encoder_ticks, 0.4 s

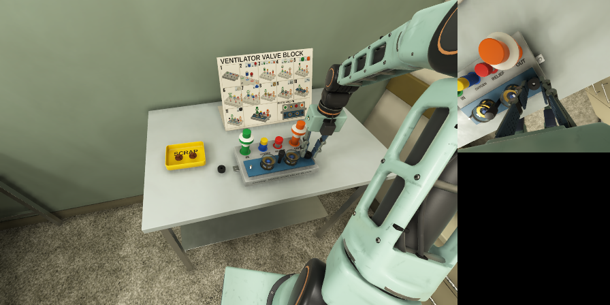R joints 27 28 21 104 -13 50 -5, 505 -81 77, 1 0 -100, 9 -100 0, 28. Torso joints 327. Base. Camera -2 145 611, 65 8 -75, 13 -99 0
2351,2367,2290,3232,1905,2614,1997,28,327,0,0,2048

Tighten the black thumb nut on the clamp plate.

2237,2354,2145,3230,1990,2613,2553,18,327,0,0,2048
